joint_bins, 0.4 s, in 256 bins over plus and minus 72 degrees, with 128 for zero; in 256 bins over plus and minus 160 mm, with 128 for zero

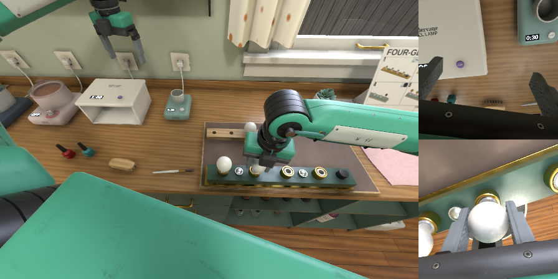R joints 87 26 -84 129 -90 96 97, 381 -40 954, 1 0 -100, 10 -99 0, 43. L joints 126 66 -110 93 105 -102 26, 555 469 1119, 0 0 -100, 0 -100 0, 110. Torso joints 583. Base. Camera 126 26 1367, 58 20 -79, 32 -95 0

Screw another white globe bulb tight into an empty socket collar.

127 128 129 129 127 128 214 86 128 128 128 128 128 128 128 255 128 128 128 128
